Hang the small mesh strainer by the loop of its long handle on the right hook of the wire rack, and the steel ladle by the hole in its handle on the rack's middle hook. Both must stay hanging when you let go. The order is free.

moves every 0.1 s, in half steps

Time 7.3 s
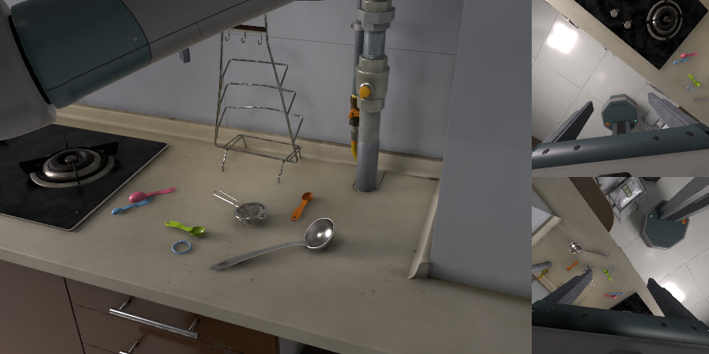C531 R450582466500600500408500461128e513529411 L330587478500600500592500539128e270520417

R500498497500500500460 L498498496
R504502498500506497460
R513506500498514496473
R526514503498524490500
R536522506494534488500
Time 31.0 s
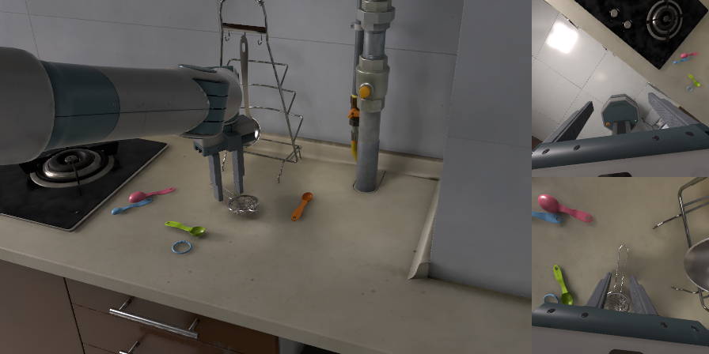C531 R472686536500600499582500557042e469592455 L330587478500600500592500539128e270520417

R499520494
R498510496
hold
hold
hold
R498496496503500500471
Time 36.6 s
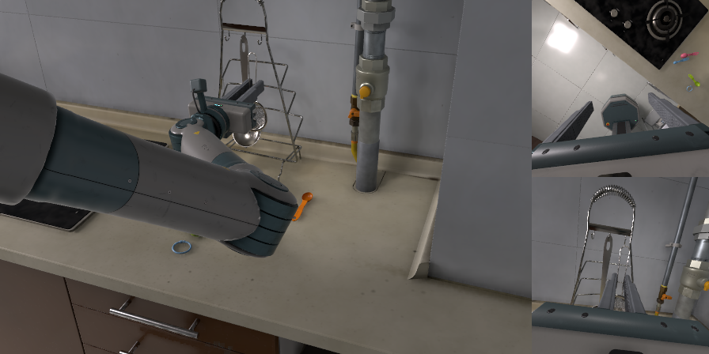C531 R490626555543496590590499457016e492616415 L330587478500600500592500539128e270520417

hold
R500488503
R507472511500500497500
R513460518498500496500
R516456525497500495500
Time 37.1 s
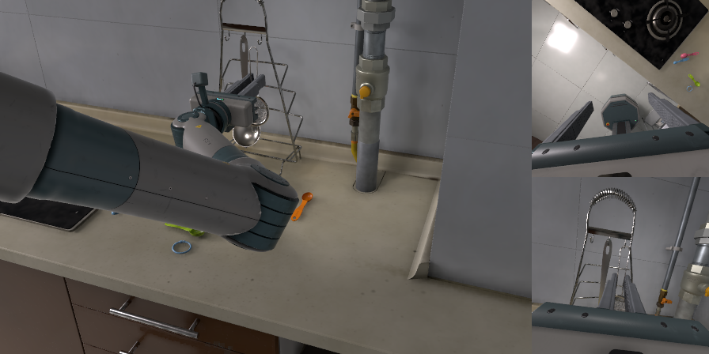C531 R491624557543496590590498457016e492614416 L330587478500600500592500539128e270520417

R516462528498500496500
R514476527
R513486526
R511494522
R509502518
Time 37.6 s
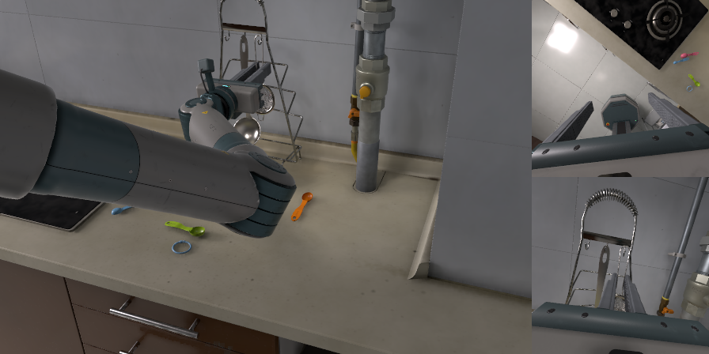C531 R494620563543496590590496457016e491612421 L330587478500600500592500539128e270520417

R505510509
R502516504
R500520500
R500518497
R498510496
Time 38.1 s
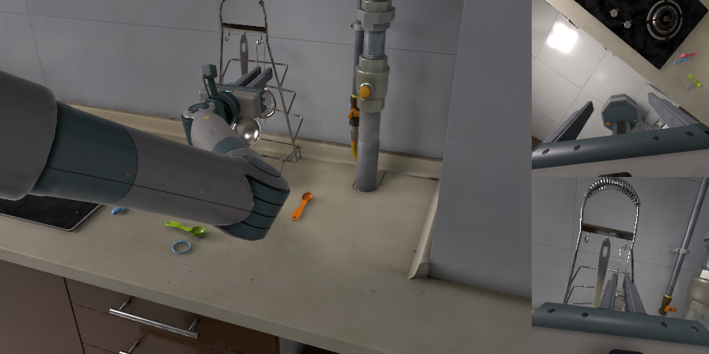C531 R495623564543496590590496457016e489614422 L330587478500600500592500539128e270520417

hold
hold
hold
R500496497500500500510
hold
hold
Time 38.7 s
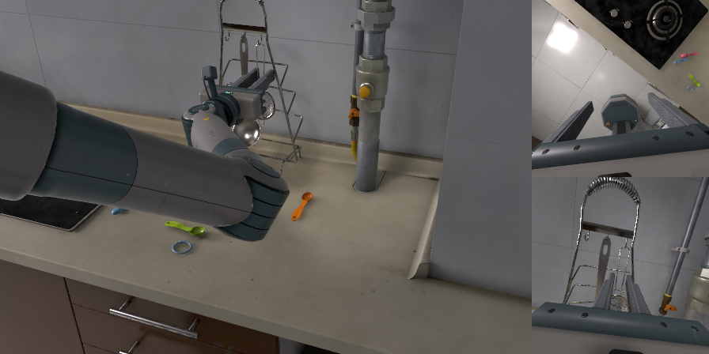C531 R495624564543497590590496457026e489614422 L330587478500600500592500539128e270520417

hold
R498496493
R492496481
R485496465
R478496451
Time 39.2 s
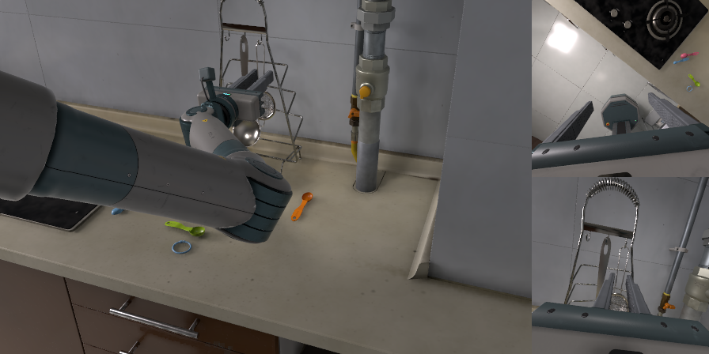C531 R494624562543497590590496457026e490614420 L330587478500600500592500539128e270520417

R471498441
R467498430
R461498420501500498540
R458498412501500498540
R457498409501502498540
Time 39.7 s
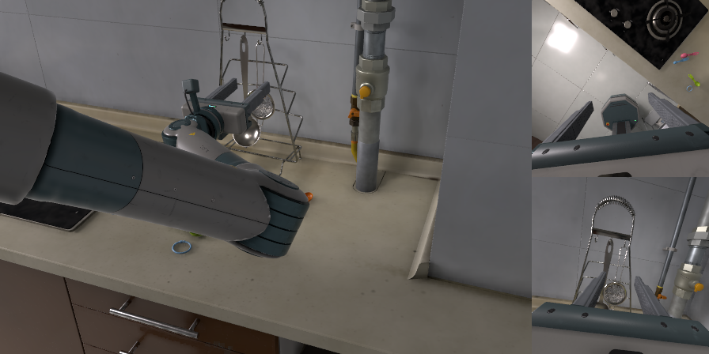C531 R487624548543497590590496457080e495614412 L330587478500600500592500539128e270520417

R463498419500502500540
R470498432500502500540
R479496455500500500522
hold
hold
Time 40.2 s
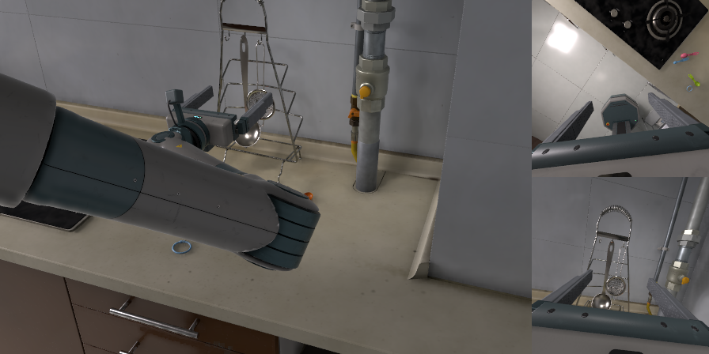C531 R482624537543497590590496457128e498614405 L330587478500600500592500539128e270520417

hold
hold
hold
hold
hold
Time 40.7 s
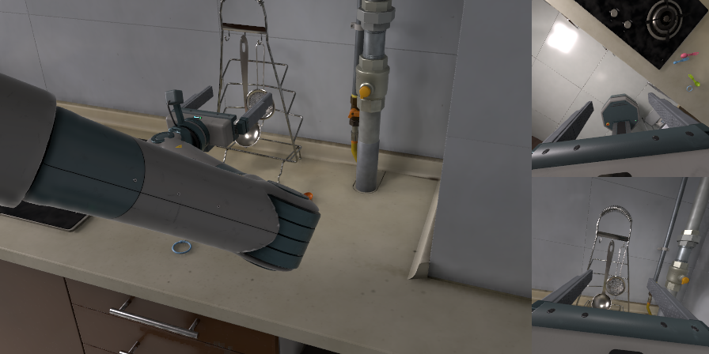C531 R482624537543497590590496457128e498614405 L330587478500600500592500539128e270520417

hold
hold
hold
hold
hold
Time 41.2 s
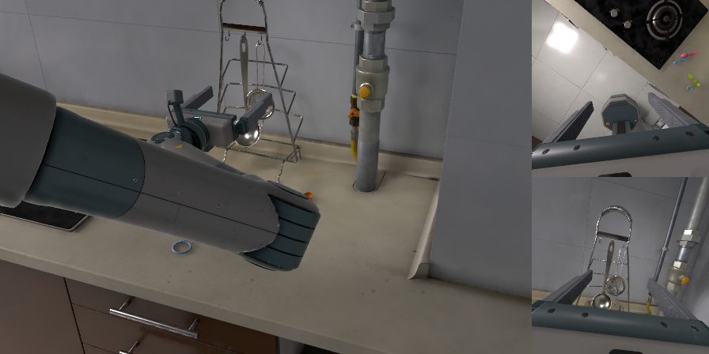C531 R482624537543497590590496457128e498614405 L330587478500600500592500539128e270520417

done
